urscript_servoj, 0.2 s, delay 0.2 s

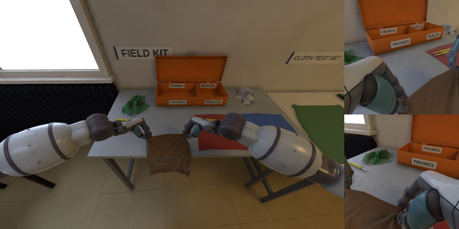R joints 55 55 -51 125 49 -51 58, 586 -80 893, -12 49 -86, 98 22 -1, 0, tips 21 57 150, 32 69 154, 6 68 153. L joints 64 64 -63 124 54 -41 59, 581 130 890, -12 -49 -86, -98 22 2, 0, tips 20 -50 154, 28 -65 155, 6 -62 155. Torso joints 481. Base. Head 0 45. Camera 197 0 1446, 71 0 -71, 0 -100 0
servoj([0.9621, 0.9565, -0.8963, 2.1772, 0.8535, -0.8926, 1.0127]) # right
rq_move(255) # right
set_thumb([0.021, 0.057, 0.150]) # right
set_index([0.032, 0.069, 0.154]) # right
set_middle([0.006, 0.068, 0.153]) # right
servoj([1.1165, 1.1198, -1.0995, 2.1709, 0.9341, -0.7215, 1.0296]) # left
rq_move(255) # left
set_thumb([0.020, -0.050, 0.154]) # left
set_index([0.028, -0.065, 0.155]) # left
set_middle([0.006, -0.062, 0.155]) # left
set_torso([0.481])
set_base([0.000, 0.000, 0.0000])
set_head([0.0012, 0.7864])

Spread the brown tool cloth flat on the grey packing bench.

servoj([0.9865, 0.8610, -0.9040, 2.0865, 0.7157, -0.9859, 1.0727]) # right
set_thumb([0.024, 0.075, 0.142]) # right
set_index([0.030, 0.053, 0.147]) # right
set_middle([0.006, 0.060, 0.149]) # right
servoj([1.1271, 1.0240, -1.0989, 2.0906, 0.7689, -0.8258, 1.1467]) # left
set_thumb([0.025, -0.084, 0.140]) # left
set_index([0.029, -0.043, 0.145]) # left
set_middle([0.007, -0.051, 0.149]) # left
set_base([0.000, 0.000, 0.0001])
